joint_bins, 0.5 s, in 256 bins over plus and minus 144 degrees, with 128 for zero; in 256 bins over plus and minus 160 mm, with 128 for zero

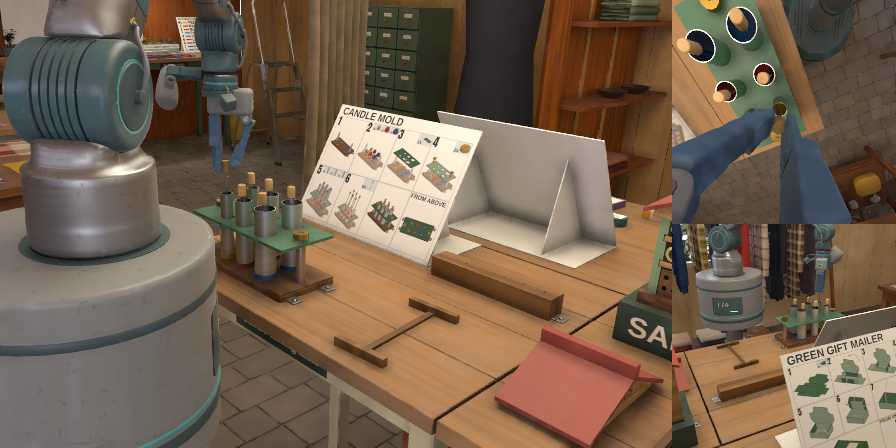R joints -63 32 112 0 38 -12, 256 442 204, -2 -3 -100, -96 27 1, 14. Torso joints 283. Base. Camera 60 -791 522, 31 89 -33, 95 -32 3

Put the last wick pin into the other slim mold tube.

128 130 128 128 126 128 34 128 128 128 128
